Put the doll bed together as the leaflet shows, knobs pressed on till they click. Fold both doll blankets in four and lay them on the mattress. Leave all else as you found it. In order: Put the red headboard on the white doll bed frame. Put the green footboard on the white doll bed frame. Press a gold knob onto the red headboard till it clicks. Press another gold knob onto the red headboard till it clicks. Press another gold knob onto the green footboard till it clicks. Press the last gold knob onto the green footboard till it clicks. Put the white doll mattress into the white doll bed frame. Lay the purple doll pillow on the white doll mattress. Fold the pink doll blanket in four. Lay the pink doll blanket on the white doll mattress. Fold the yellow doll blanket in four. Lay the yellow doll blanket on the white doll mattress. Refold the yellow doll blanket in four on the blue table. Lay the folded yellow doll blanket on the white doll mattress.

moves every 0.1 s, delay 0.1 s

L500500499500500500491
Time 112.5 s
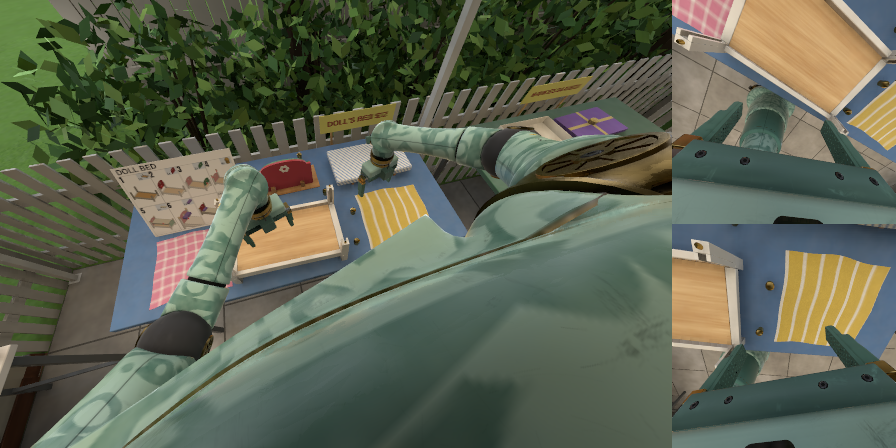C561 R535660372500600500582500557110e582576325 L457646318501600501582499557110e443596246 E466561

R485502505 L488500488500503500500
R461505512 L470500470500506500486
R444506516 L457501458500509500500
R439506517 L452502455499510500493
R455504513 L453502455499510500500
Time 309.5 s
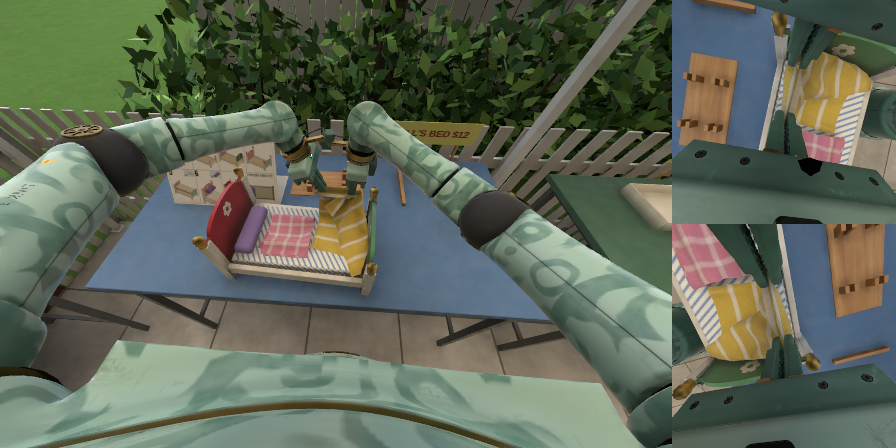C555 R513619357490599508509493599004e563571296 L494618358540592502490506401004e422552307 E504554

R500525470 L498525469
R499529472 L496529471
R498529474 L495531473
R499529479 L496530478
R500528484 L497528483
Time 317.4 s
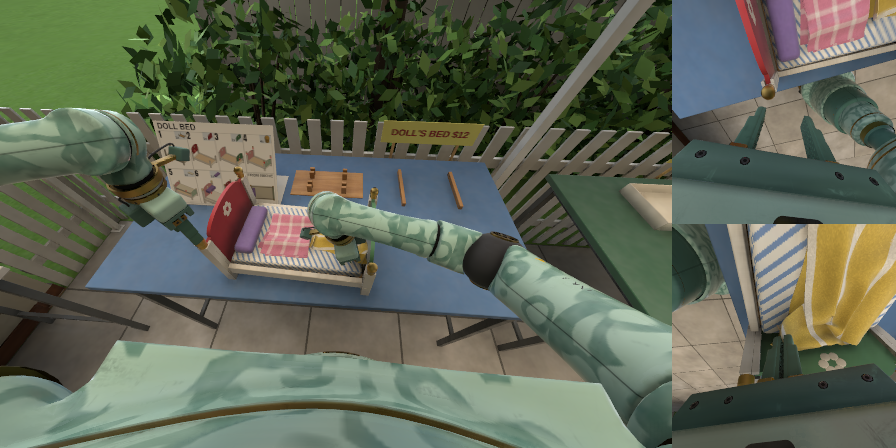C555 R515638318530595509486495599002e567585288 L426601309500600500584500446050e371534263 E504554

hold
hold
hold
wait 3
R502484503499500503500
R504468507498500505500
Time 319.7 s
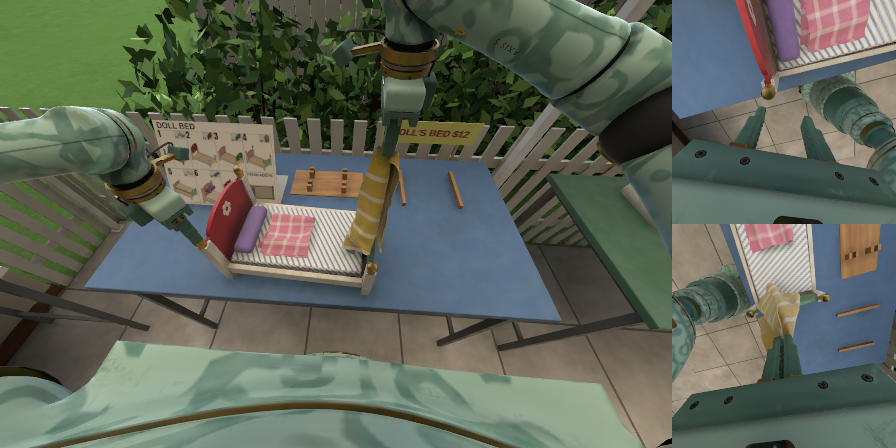C555 R526563332501600503509497600002e586533300 L426600309500600500584500446050e371533263 E504554

R513446504514501499500e511461488
R514447502516500498500e509467488
R515447501516500498500e511465484
R522453500514500498500e517468480
R531462499511500498500
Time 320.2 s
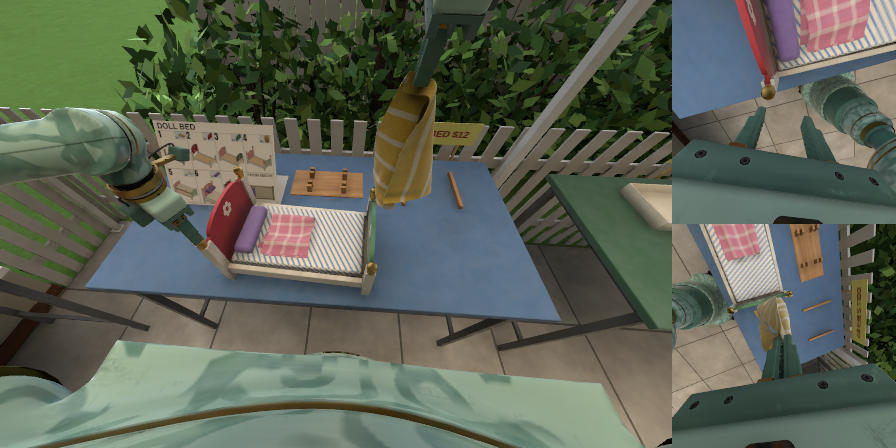C555 R533534334503596529511471595002e592512293 L426601309500600500584500446050e371534263 E504554

R538476497507500499500
R542489496
R543497495e531501479
R542501494
R540505493
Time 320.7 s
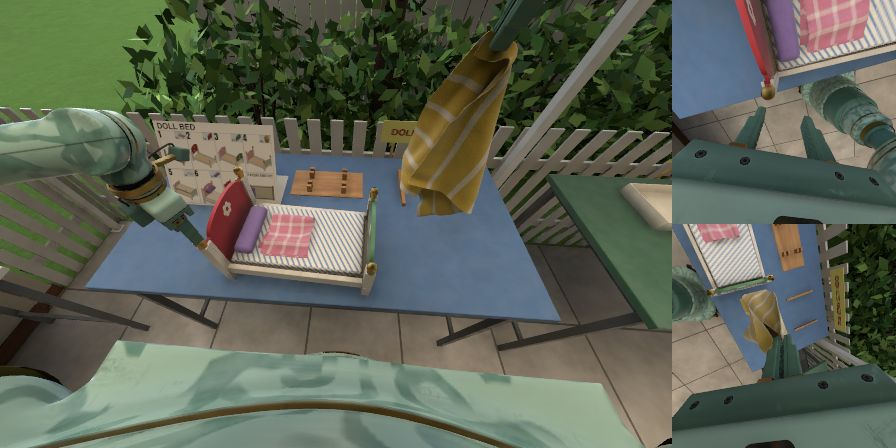C555 R555526332503593537510463592002e607508282 L426601309500600500584500446050e371534263 E504554

R536509493
R530511494
R525512494
R522513494
R520515494
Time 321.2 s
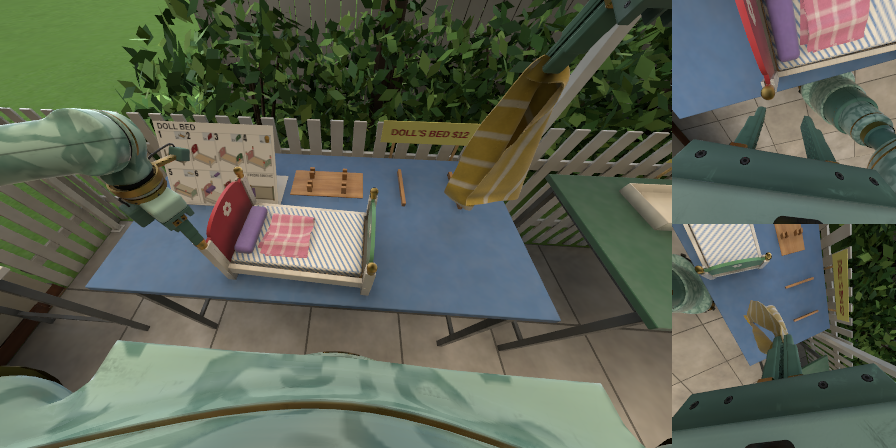C555 R572532329504593537510463592002e620515273 L426601309500600500584500446050e371534263 E504554

R519515494
R517514495
R511509497
hold
R500500499
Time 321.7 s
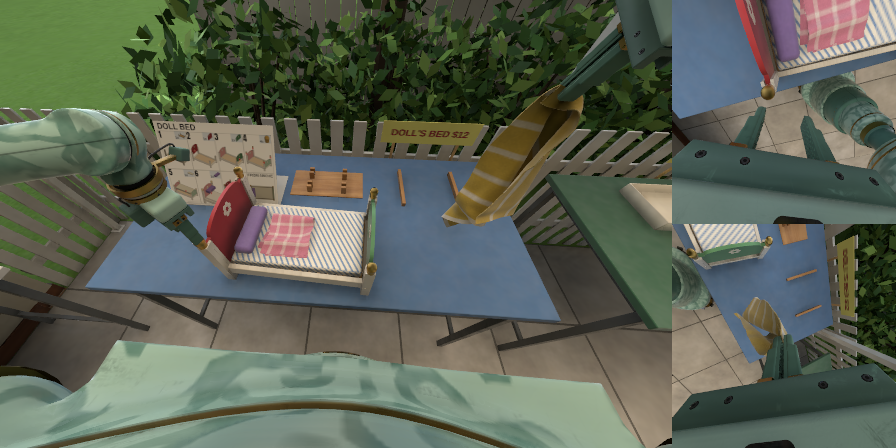C555 R580538327504593537510463592002e627522267 L426601309500600500584500446050e370534263 E504554

hold
hold
hold
hold
hold
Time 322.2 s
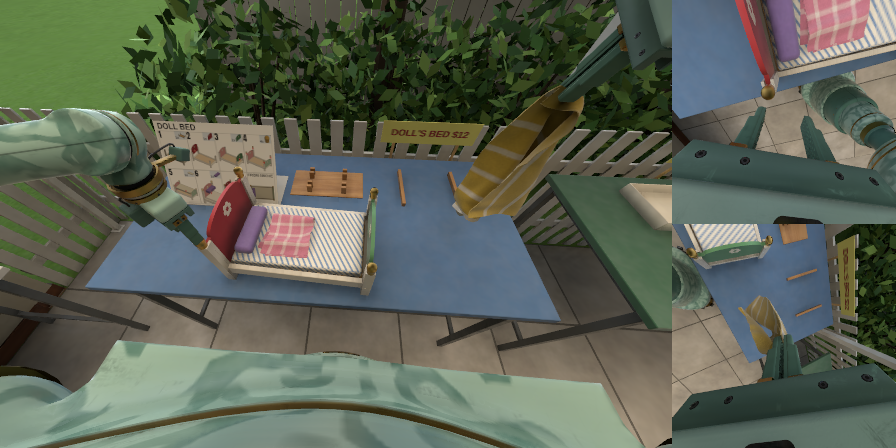C555 R580538326504593537510463592002e627522267 L426601309500600500584500446050e371534263 E504554

hold
hold
hold
hold
L504499500501501500500
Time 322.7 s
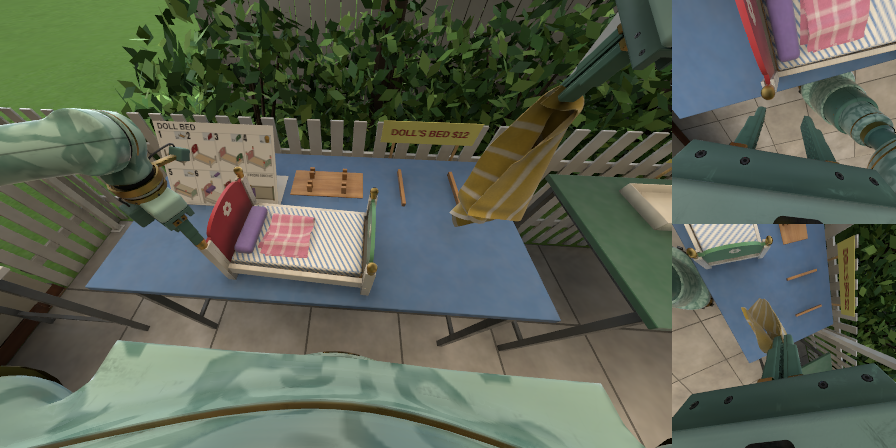C555 R580538326504593537510463592002e627522267 L426601309500600500584500446050e371534263 E504554

L526496502503504496500
L550494503506507491497
L561493503508509489500e517492528
R501500500 L563491503508509488500
L563491503508509487500
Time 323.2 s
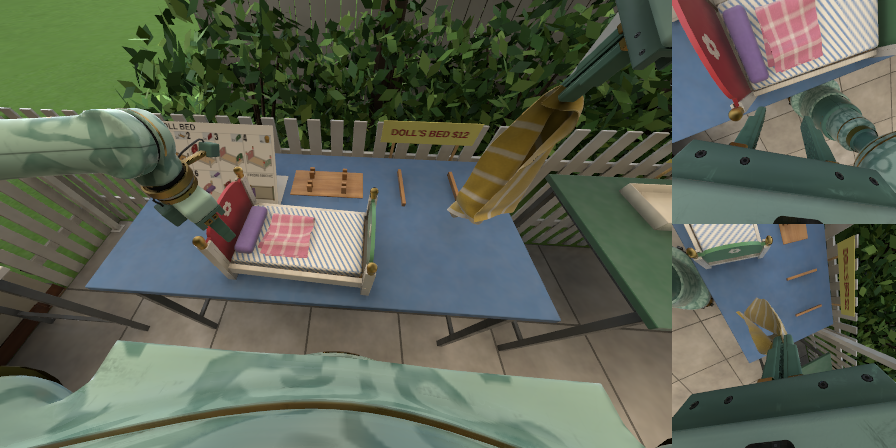C555 R580538326504593537510463592002e627522267 L447598311512599508578496437050e375531272 E504554

L563492503509510487500
L563491503509510488500
L563491503508509488496
L564491503507509488500
L563491503508509488500
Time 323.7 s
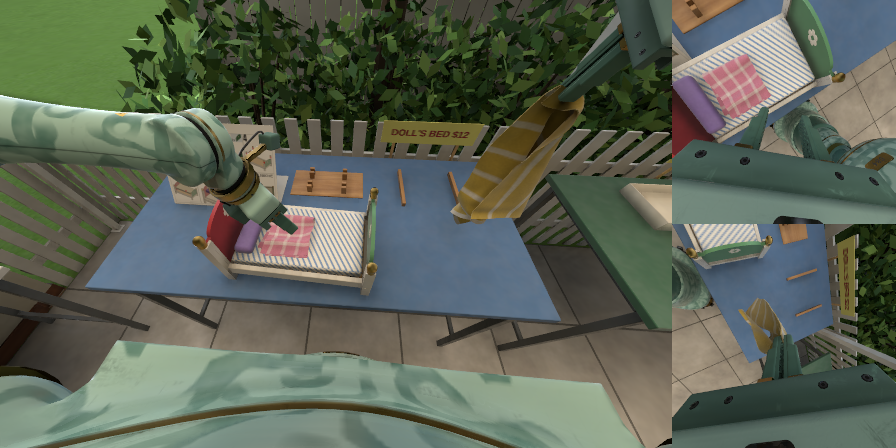C555 R580538327504593537510463592002e627522267 L481594313535592518564491423043e389530290 E504554

L563490502508509488500
L563490502508509488500e539508524
L563490502508508488500e538509521
L563490502508508488496
L562490502508509488500
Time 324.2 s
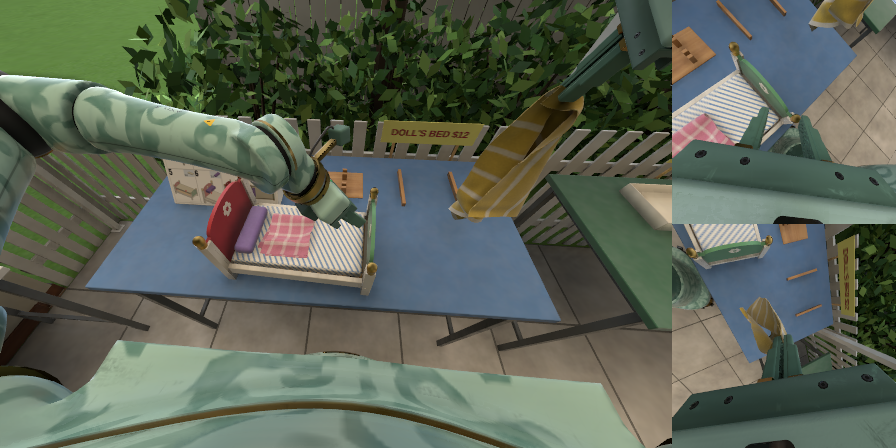C555 R580539327504593537510463592002e627522267 L515589314556580523548491413042e410534304 E504554

L562491502509510487500
L563490502509510487500
L562489502508510488497
L561489501508509488500
L557490501508508488500
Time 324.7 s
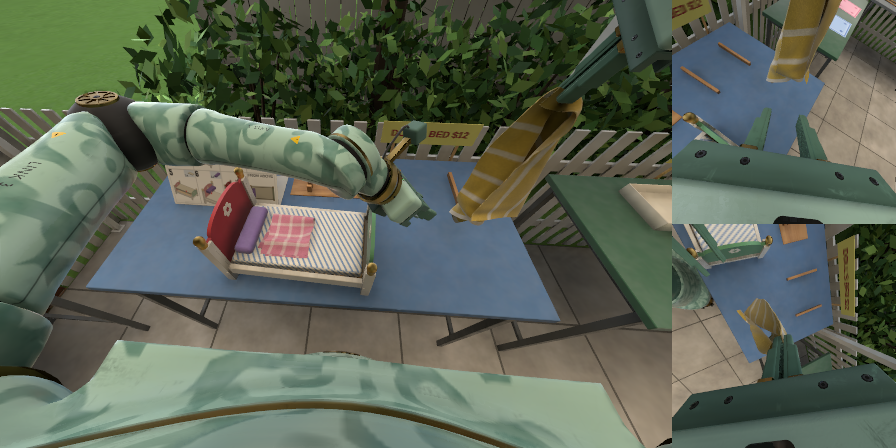C555 R580539327504593537510463592002e627522267 L549584316575563521530496405036e433544310 E504554

L535494501505505492500
L512497500
L501498500501500499500
hold
L500500500
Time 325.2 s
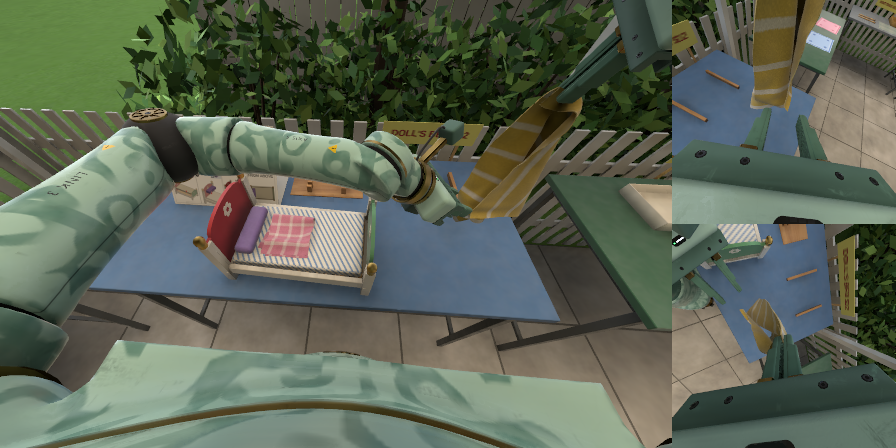C555 R580539327504593537510463592002e628522267 L562582316582554520524500403036e444549311 E504554

hold
hold
hold
hold
hold
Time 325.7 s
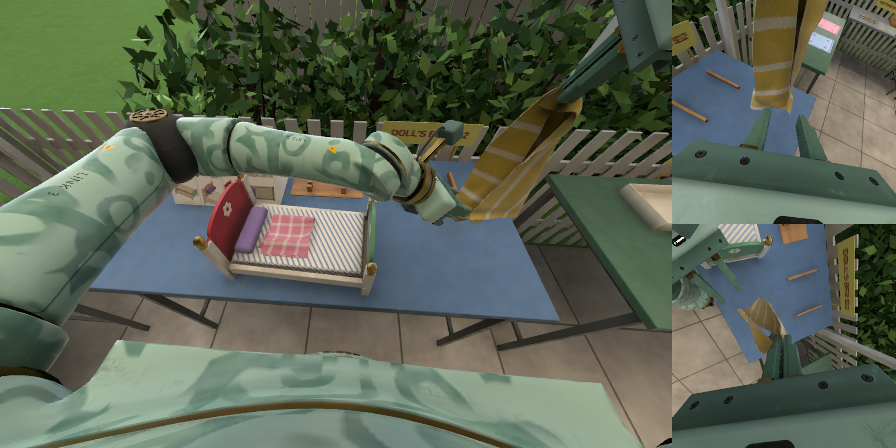C555 R580539327504593537510463592002e627522267 L562582316582554520524500403036e444549311 E504554

hold
hold
hold
hold
hold
hold
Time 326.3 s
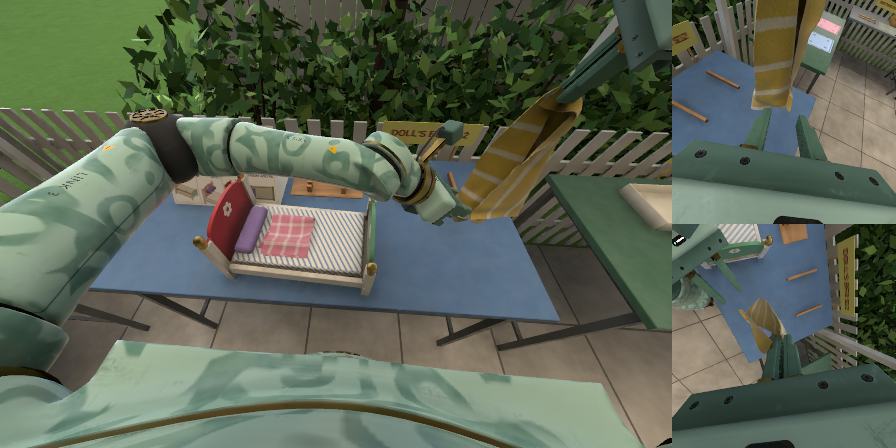C555 R580539327504593537510463592002e627522267 L562582316582554520524500403036e444549310 E504554

hold
hold
L510503499500504500495e509495501
L520507499500507500493e518492501
L522508500500506500500
L519507501500504500500
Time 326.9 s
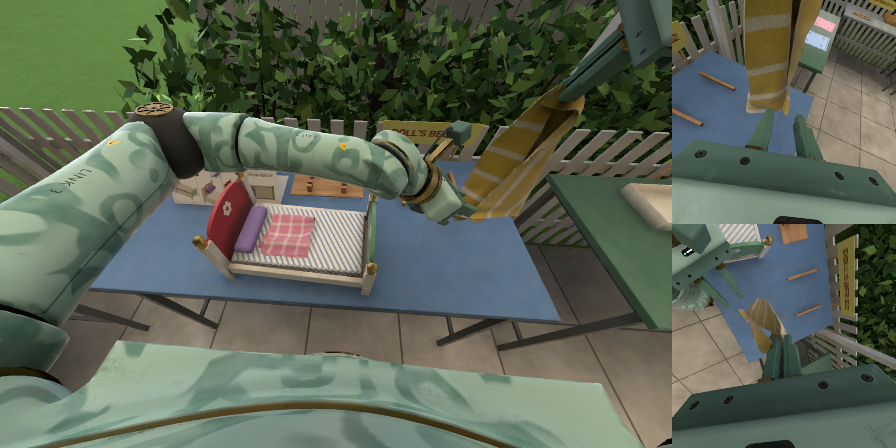C555 R580538326504593537510463592002e627522267 L565583316582554517520500402029e449547311 E504554

L515507501
L513508501
L513509501
L513508501
L508505501
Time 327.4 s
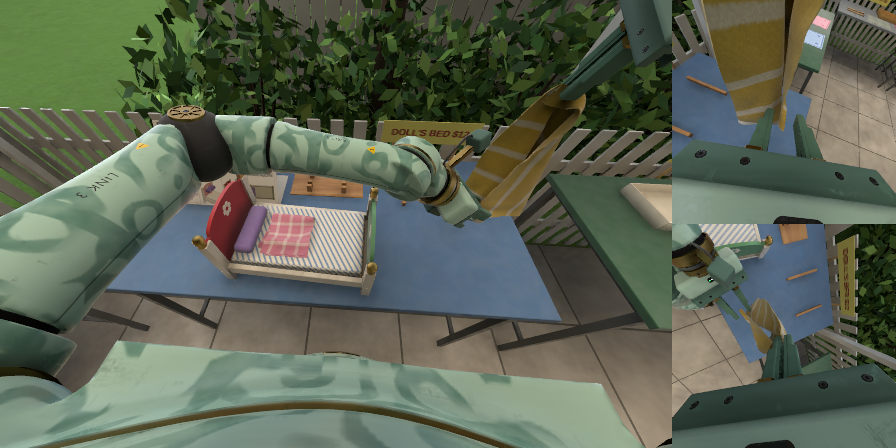C555 R580538326504593537510463592002e627521267 L575587317583554512515500401029e457548309 E504554

hold
hold
L499499499500500500471
hold
hold
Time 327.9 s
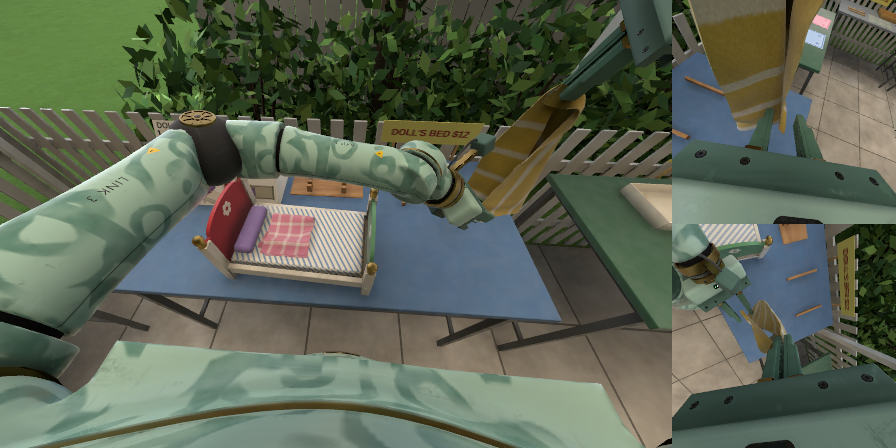C555 R580538326504593537510463592002e627521267 L577589317583554512515500401017e459548309 E504554

hold
hold
hold
hold
hold
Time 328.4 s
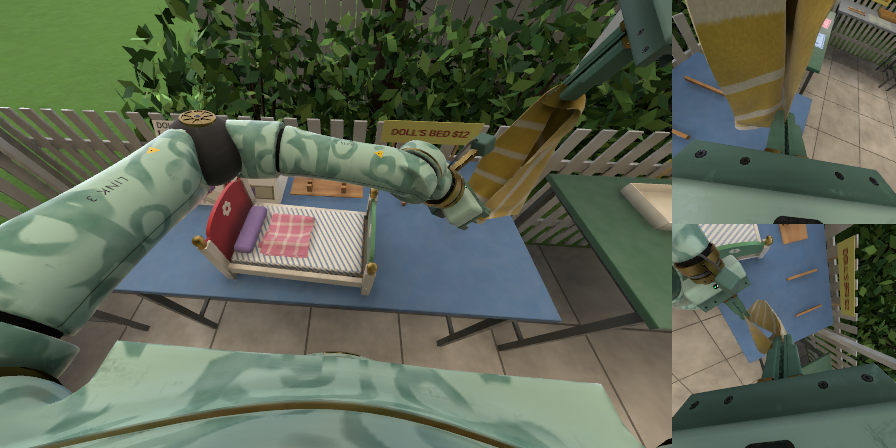C555 R580538326504593537510463592002e627521267 L577589317583555512515500401002e459548309 E504554

hold
hold
hold
hold
hold
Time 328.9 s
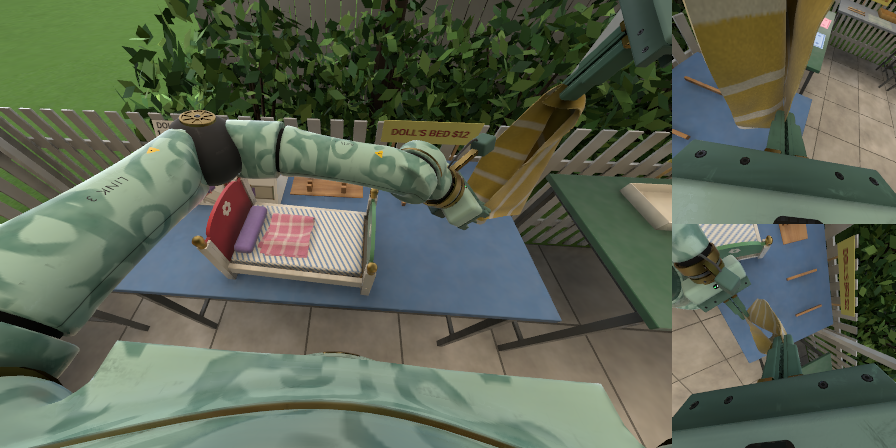C555 R580538326504593537510463592002e627521267 L577589317583555512515500401002e459548309 E504554

hold
hold
hold
hold
hold
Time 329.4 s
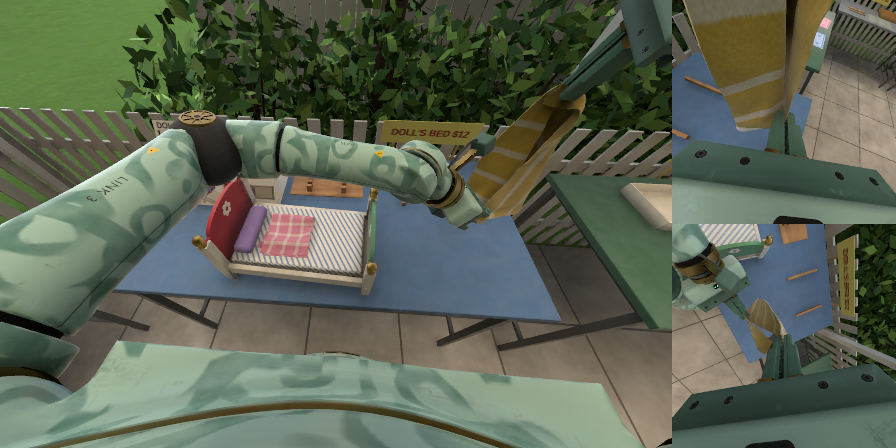C555 R580538326504593537510463592002e627521267 L577589317583555512515500401002e459548309 E504554

hold
R506505498499513504500 L497498501500501502500
R513510496499526508500 L493496501500502505500
R516511496498530509500 L492495501500502506500
R516512496498530509500 L492495501500502506500
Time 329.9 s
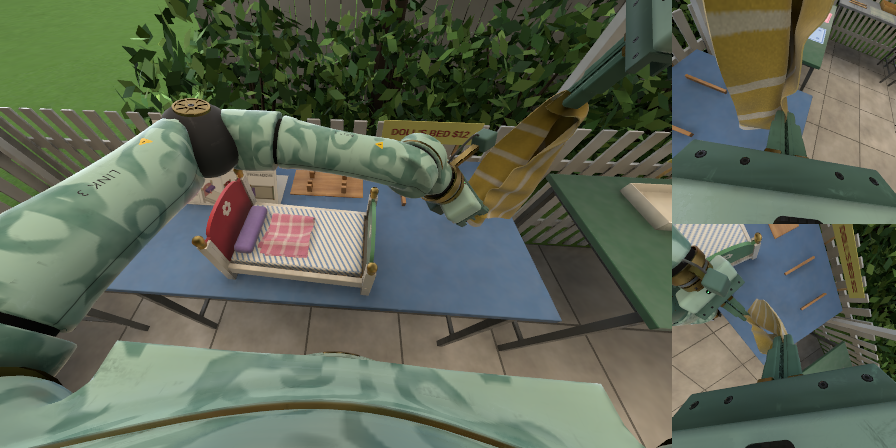C555 R584541326505594534535466587002e629521264 L575588317581558511513500401002e459545309 E504554

R515512496498530509500 L492496502500502506500
R515512495498530509500 L492496502500502506500e501483500
R515512495498530509500 L492495501499502506500
R515512496498530509500 L492495501499503507500
R514512496498530510500 L492495501500503507500
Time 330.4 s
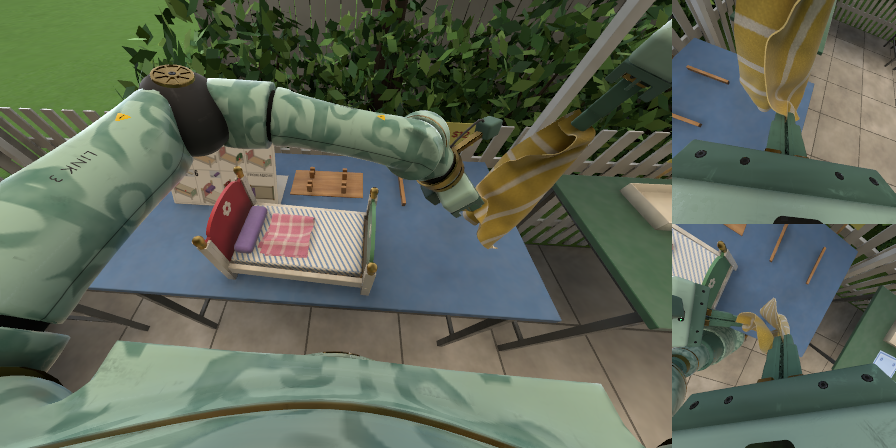C555 R592548324506596527582480553002e632522259 L571586318574567508510501400002e459537310 E504554

R514512496498530510500 L492495501500502506500
R513513496498530509500 L492495501500502506500
R512513495498530509500 L492495501500502506500
R511514495497530508500 L492495501500502506500
R512514495497530507500 L492495501500502506500
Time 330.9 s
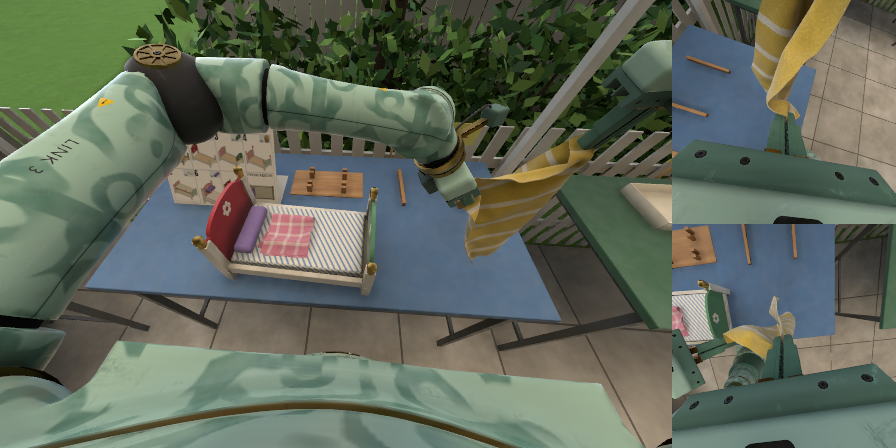C555 R599555322502598520600498500002e635524254 L567583319566575505505502400002e459532309 E504554

R511515495496530506500 L492496502500502506500
R511516495495530506500 L492496501499502506500
R509517495495530506500 L492495501499503506500
R508517495496531506500 L492495501500502506500
R509517495495531505500 L492495501500502506500
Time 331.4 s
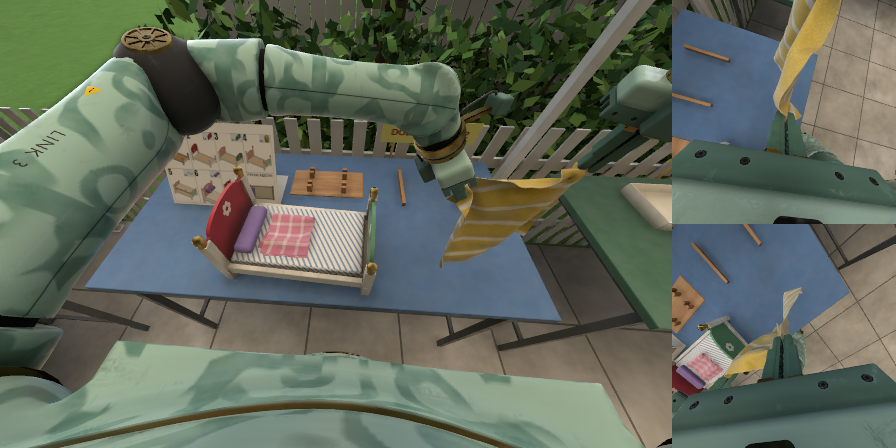C555 R605564320500599512586506450002e636526251 L563581320558581502501501400002e459529309 E504554

R509517494495530505500 L492495501500502507500
R508517495495530506500 L492495501500502507500
R508517495495531506500 L491495501500503506500
R508517495495531506500 L491495502499503506500
R507517495496530505500 L491495502499502506500
